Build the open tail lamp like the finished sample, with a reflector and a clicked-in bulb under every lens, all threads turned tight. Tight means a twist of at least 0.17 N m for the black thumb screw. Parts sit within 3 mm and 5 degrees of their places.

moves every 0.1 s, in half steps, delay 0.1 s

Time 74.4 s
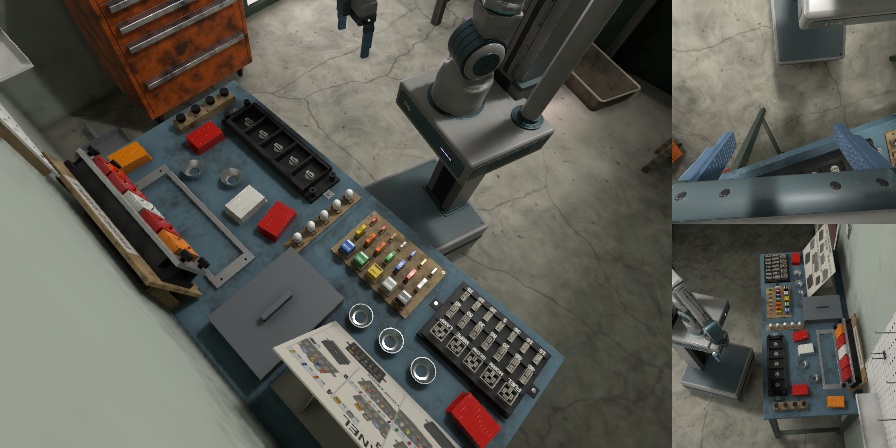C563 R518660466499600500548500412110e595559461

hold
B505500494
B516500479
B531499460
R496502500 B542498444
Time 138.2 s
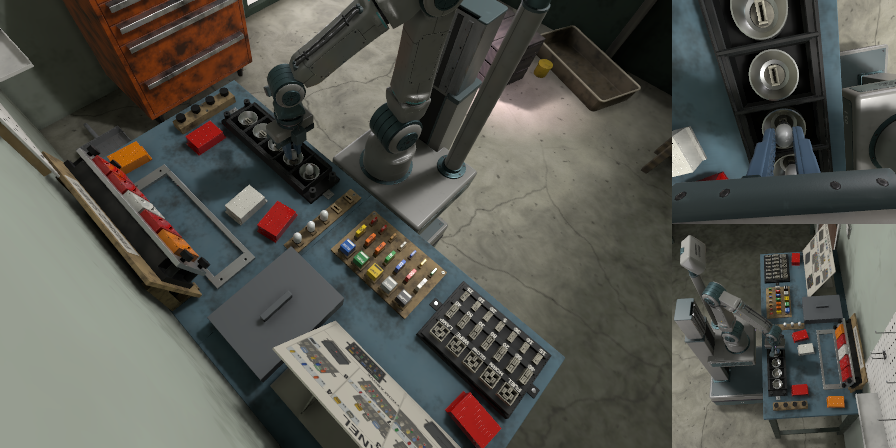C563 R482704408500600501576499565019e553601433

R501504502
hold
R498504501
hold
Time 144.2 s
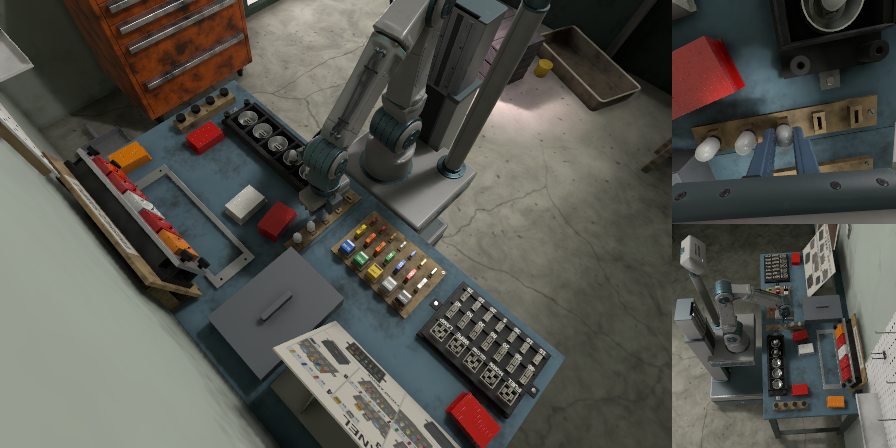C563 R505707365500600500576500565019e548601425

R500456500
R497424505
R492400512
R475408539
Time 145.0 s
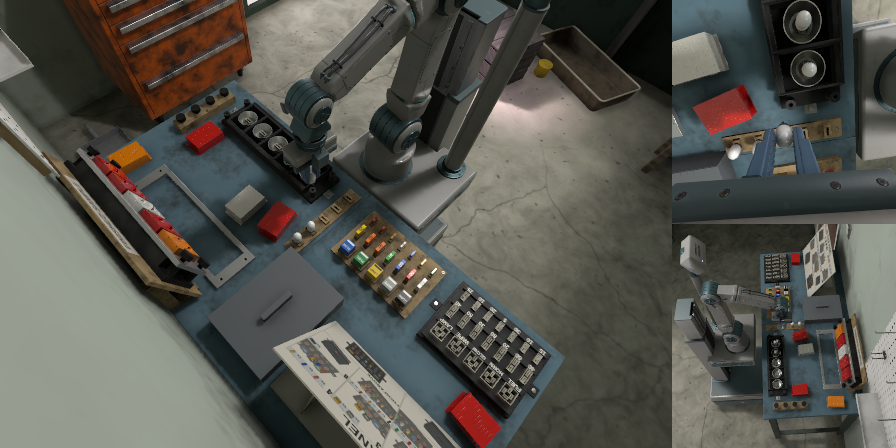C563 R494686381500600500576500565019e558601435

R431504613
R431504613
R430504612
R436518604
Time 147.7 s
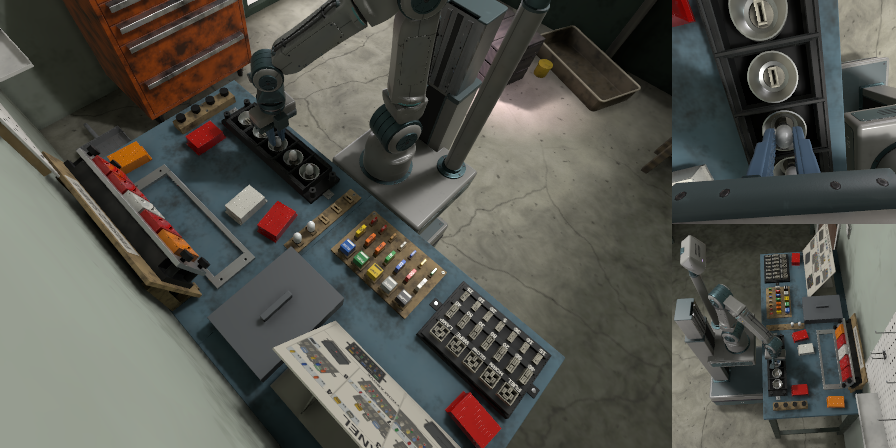C563 R470705420500600500576500565019e545601431

R500518500
hold
hold
R500508500
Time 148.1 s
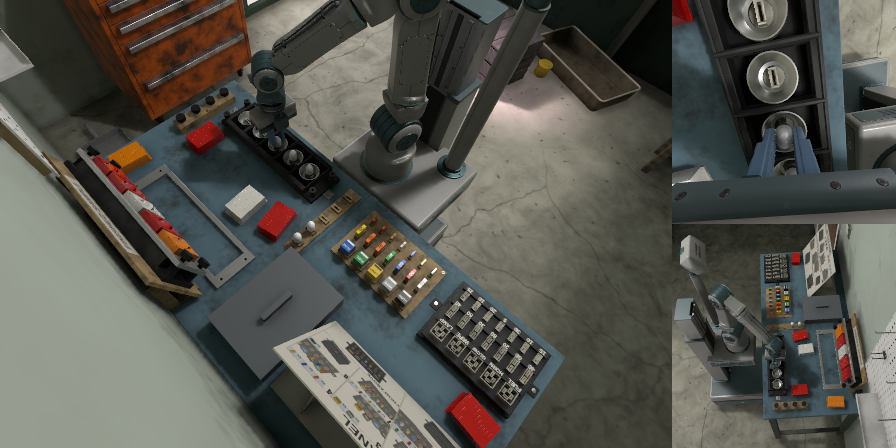C563 R470705420500600500576500565019e545601430

R500500500
R500498500
hold
hold
R500498500500500500513
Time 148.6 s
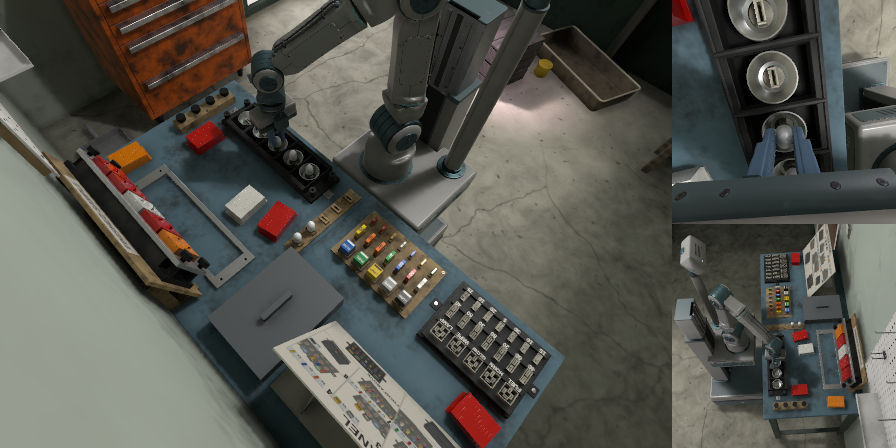C563 R470705420500600500576500565019e545601431

hold
hold
hold
R500486500
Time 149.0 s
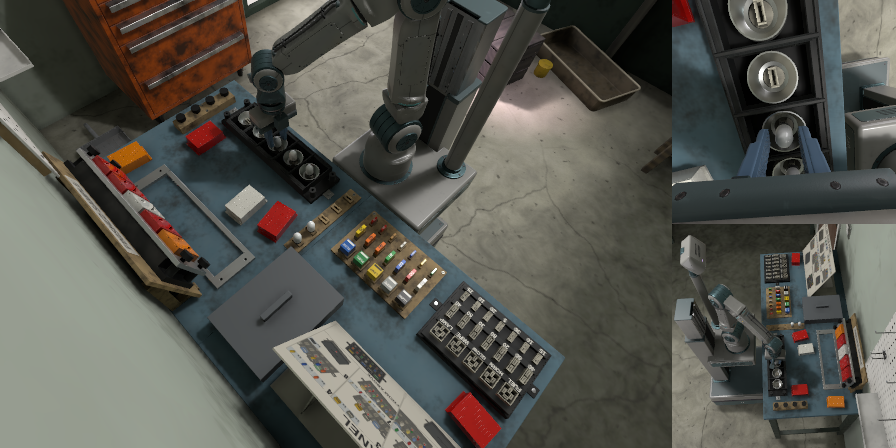C563 R470705420500600500576500565032e545601431

R500458497
R509444477
R525448440
R539468407
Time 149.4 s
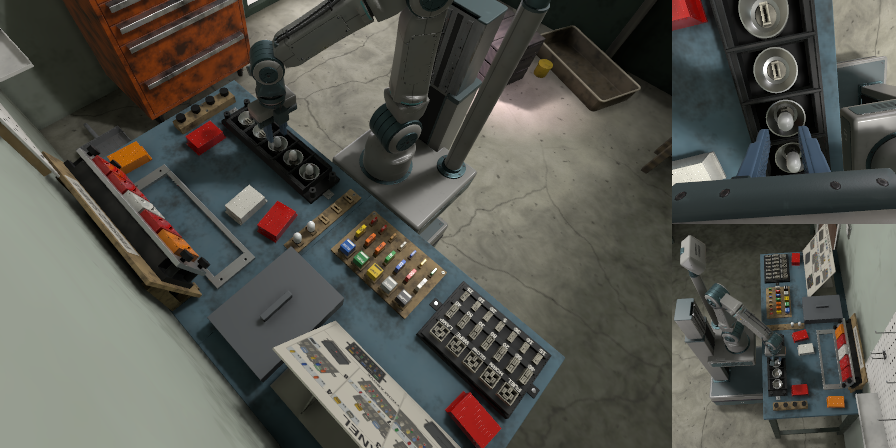C563 R471697417500600500576500565032e549601432

R545490389
R548506383
R548510381
R548508381
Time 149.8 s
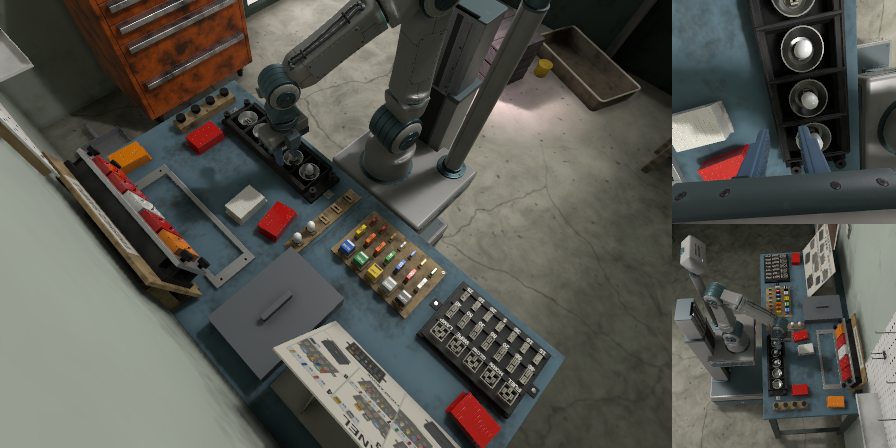C563 R481695394500600500576500565032e552601433

R548508381
R547510385
R546508390
R539508404
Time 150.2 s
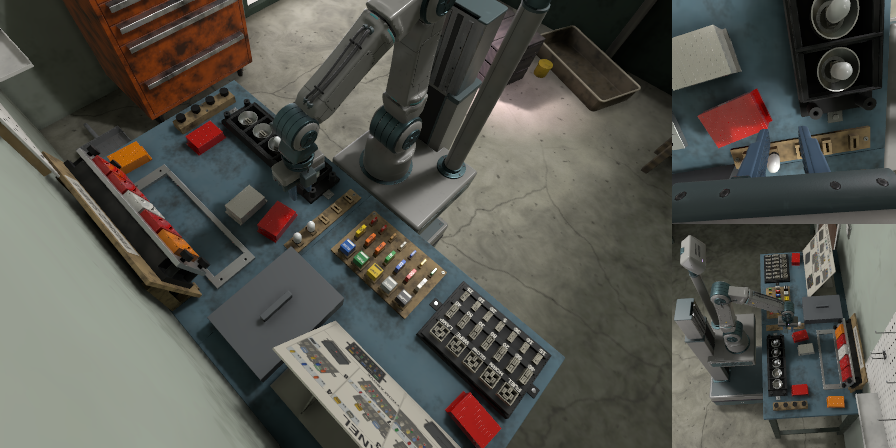C563 R491697370500600500576500565032e548601428

R532506420
R521504448
R511502475
hold
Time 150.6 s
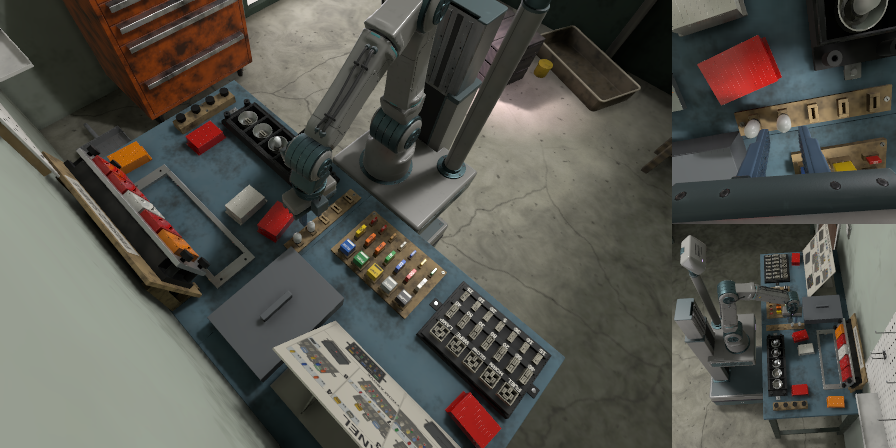C563 R497698357500600500576500565032e544602421

hold
hold
hold
R498522501
R498542501
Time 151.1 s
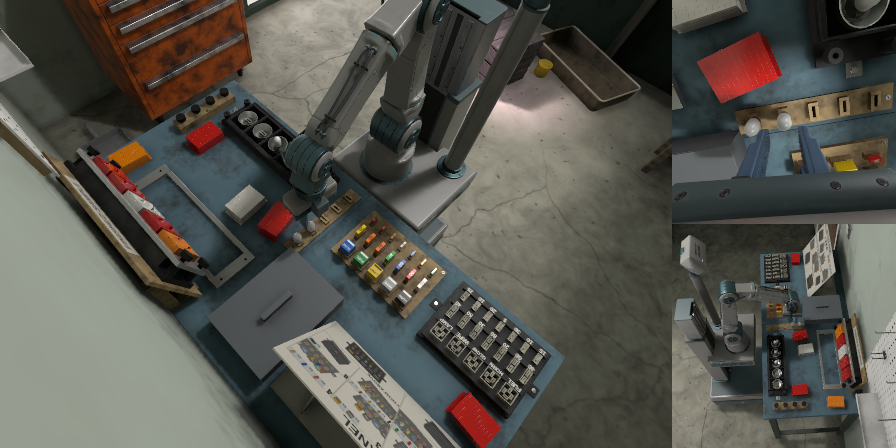C563 R497698356500600500576500565032e544602421

R498546501
R498532501
R500520500
R500512500
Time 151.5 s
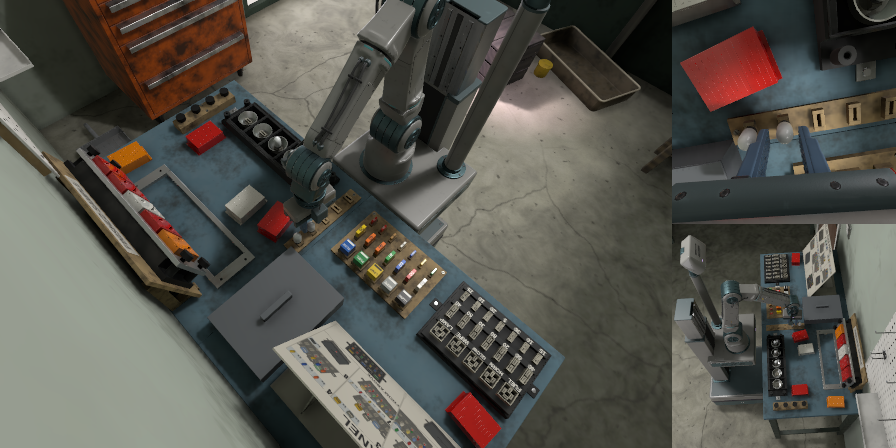C563 R497706356500600500576500565032e541602418

R500506500
hold
hold
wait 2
R500500500500500500477
